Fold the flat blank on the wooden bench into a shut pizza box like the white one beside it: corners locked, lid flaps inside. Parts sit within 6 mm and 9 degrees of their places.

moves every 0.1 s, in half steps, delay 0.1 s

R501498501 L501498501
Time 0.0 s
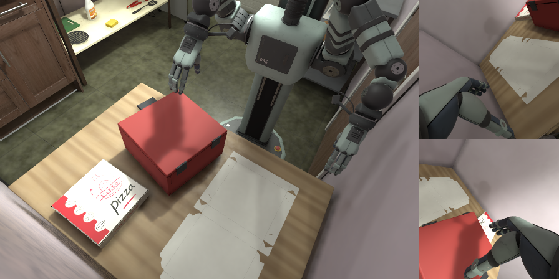C553 R493618390500600500453501412080t513490603i518589604m503590605r489590602e498573479 L601648352500600499548501588080t513510603i518411604m503411605r489410602e600568429

Lm500501500
R500500503 Li498500500m500516499r500509501
Li497500500m500537488r500536496
L500500503i496500500m501547468r502553473
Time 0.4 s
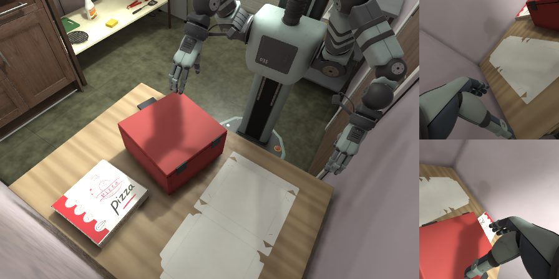C553 R493618390501600501453501412080t513490603i518589604m503590605r489590602e498573479 L601648352500600499548501588080t513510603i517411604m503421605r489416603e600568429

Li497500500m502535463r502543457
Lm501515474r502520463
hold
Lm500501495r500501494
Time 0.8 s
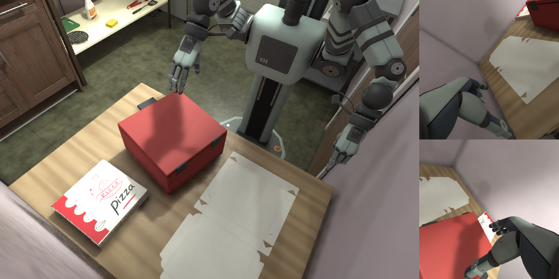C553 R493618390501600501452501412080t513490603i518589604m503590605r489590602e498573479 L601648352500600499548501588061t513511603i513411604m505463567r491467562e599568429

Lm500500496r500499495
R514506483499500504500 L494504503499504501500t500497501i500503501
R531520450497498511500 L485514507497510503500t500493501i500507501
R545532427498496517500 L479520508496512504500t500491499i500510498
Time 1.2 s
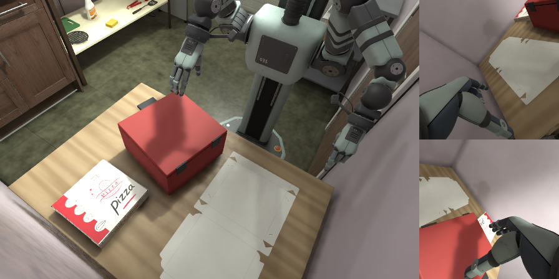C553 R494619388499600500453499412080t513490603i518589604m503590605r489590602e499573478 L600648353499600499550501587058t513509604i513413604m505463563r491466556e600568429

R547538421498496517500 L478524506496514504500t500490494i500508496
R546540425498498517500 L476522508496514504500t500495495i500505494
R544544431496498516500 L476520511494514503500t500496495i500504494
R541550434496496516500 L476520511494514503500t500497499i500502500
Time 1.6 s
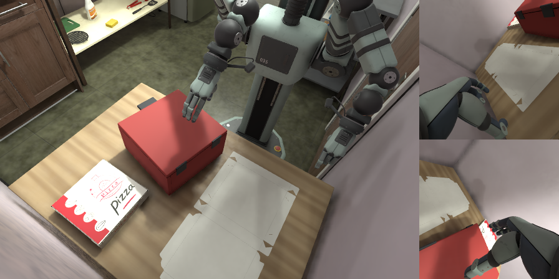C553 R504627371486599499455493411080t513490603i518589604m503590605r489590602e510576463 L595653353496600496558505581042t513498600i513424600m505463563r491466555e599569427

R537558438496496518500 L476520511496514504500t500490499i500509500m500500498r500500499
R532566443496496518500 L475522509496514504500t500498499i500502499m500500499r501500500
R528574450496496516500 L476522508496514504500t500494499i500506498m500500498r500500499
R522580460496496516500 L475520509496514504500t501490499i501509498m501500497r500500497
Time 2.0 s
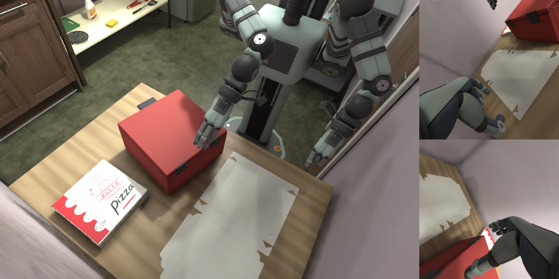C553 R511641357474596496459485410080t513490603i518589604m503590605r489590602e521584449 L590658355493600493566510574033t513492598i513430598m505463562r492466555e599570424

R515586473498498517500 L473520511496514504500t501489499i501510498
R507590487498498517500 L475520509496514504500t500494499i500505499m500500497
R500594497496496516500e502550469 L475522509496514504500t499511501i499490500m500500503r500500503
R494586506496496513500e492544476 L475522509494514503500t499513499i499487500
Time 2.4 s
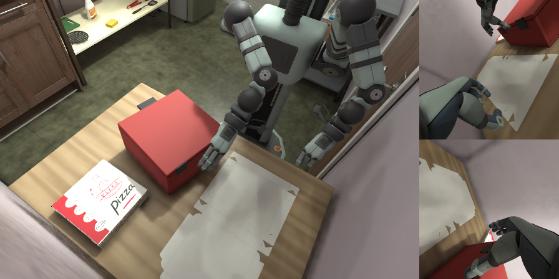C553 R514660351462592494463479409080t513490603i518589604m503590605r489590602e527594440 L584663356489599491573514566019t513483597i514439597m505463558r492466552e600572420

R489572512 L475522509494514503500
R492548512 L480514509497510503500
hold
hold
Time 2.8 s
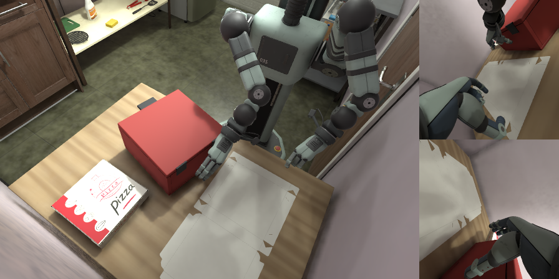C553 R512674353459591492465476409080t513490603i518589604m503590605r489590602e525601436 L580667357486599490578517560037t513495596i513427597m505463562r492466555e600575416

hold
hold
R497498503
R496498504 L499498504
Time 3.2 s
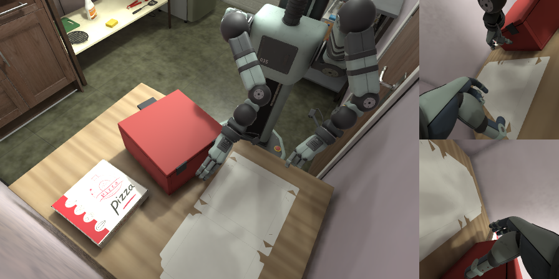C553 R512673353459591492465476409080t513490603i518589604m503590605r489590602e525601436 L580667357486599490578517560038t513495596i513426597m505463562r492466555e600575415

hold
hold
hold
R489498514500502500500
R477500527500504500500
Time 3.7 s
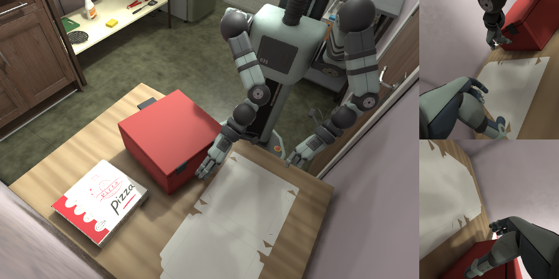C553 R512673353459591492465476409080t513490603i518589604m503590605r489590602e525601436 L580667358486599490578517560038t513495596i513426597m505463562r492466555e600574416

R470500535500504500500
R464500538500504500500
R454500545t495498499
R443502554501504501500
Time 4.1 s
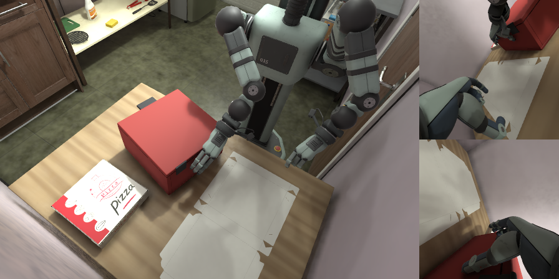C553 R507673358459591493462476410080t522493604i518589604m503590605r489590602e520597439 L580667357486599490578517560038t513495596i513426597m505463562r492466555e600574416

R432504563501504501500t485494498 L496496504
R431500564501504501500t484495498
R432500565t485496498
R435498562501502501500t484498498e444486538
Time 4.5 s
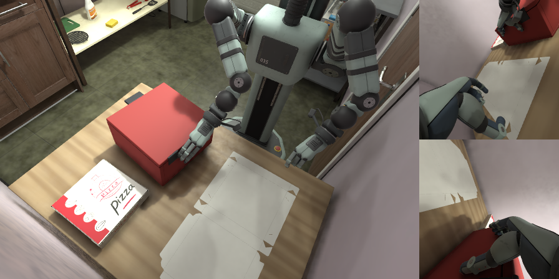C553 R496673369459591494459476412080t521490603i518589604m503590605r490590602e511592445 L580667358486599490578517560038t513495596i513426597m505463562r492466555e599574416

R436498561501498501500t484499498
R435500562501492501500t485500498
R438502562501490501500r499500500
R441502560501490501500t488502499
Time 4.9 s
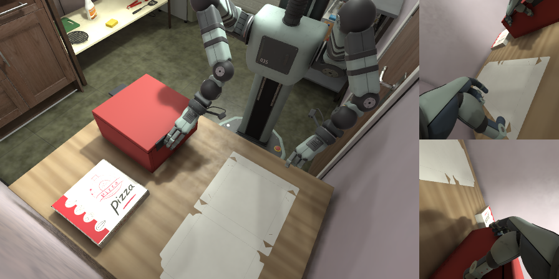C553 R484673381459591494460476411080t513487602i518589604m503590605r490590602e499589455 L580667357486599490578517560038t513495596i513426597m505463562r492466555e600574416

R445500555501490501500t489502499
R450500549501490501500t491502499
R454500545501492501500t493502499
R461500538500492503500t495502499r499499500
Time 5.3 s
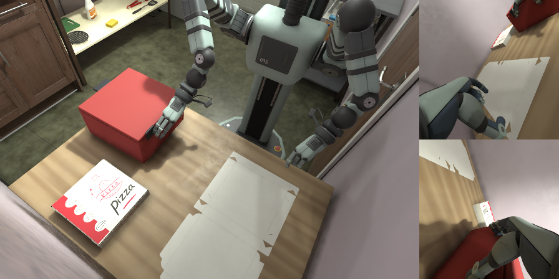C553 R473673391460591491466476409080t508488602i518589604m503590605r490591602e489587467 L580667358486599490578517560038t513495596i513426597m505463562r492466555e600574416

hold
R499500504501498501500t496502500
R522494488r498499501
R542486476r499499501e525494468
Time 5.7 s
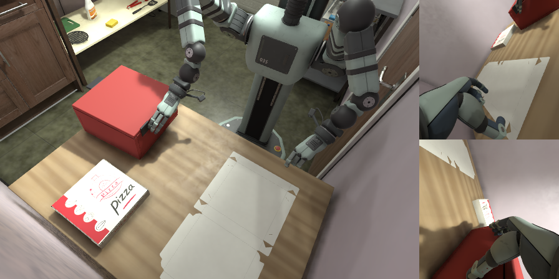C553 R469673395459591490469476408080t508490602i518589604m503590605r490590602e485587472 L579667358486599490578517560038t513495596i513426597m505463562r492466555e600575416

R533486482t504500501
R514494494t507499501r501500500
hold
Rt504499500
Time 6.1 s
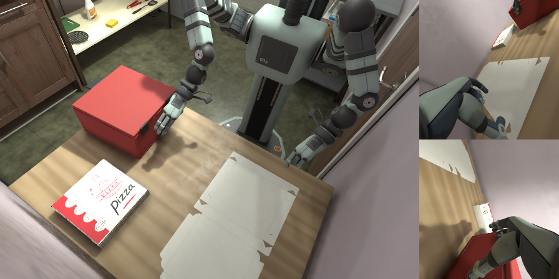C553 R475671392459591490470477408080t507491603i518589604m503590605r489590603e489585468 L580667358486599490578517560038t513495596i513426597m505463562r492466555e599574416

hold
R501498501i499500500m500494500r500499500
Ri498500500m500472495r500482500
Ri496500500m501453477r501454487
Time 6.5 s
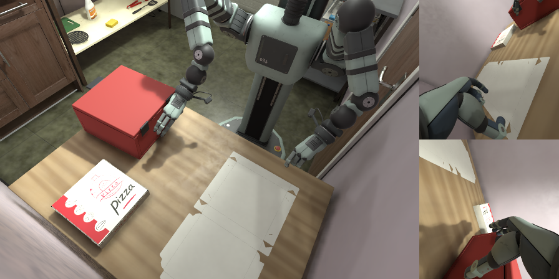C553 R475672392459591490470477408080t513490603i518589604m503588605r489589602e489585468 L579667358486599490578517560038t513495596i513426597m505463562r492466555e600574416

Ri496500500m502458464r502449465
Rm502477467r502467457
Rr502489470
hold
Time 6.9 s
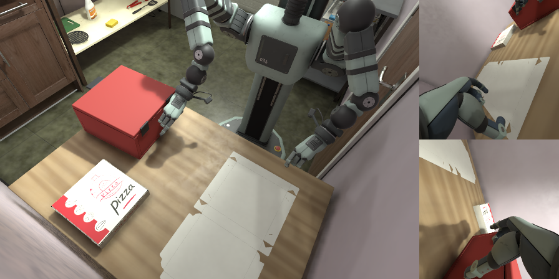C553 R475671392459591490470477408061t513490603i513588604m505538572r491535571e489585468 L579667358486599490578517560038t513495596i513426597m505463562r492466555e600574416

Rm500499495r500499495
Rr500500496
hold
hold
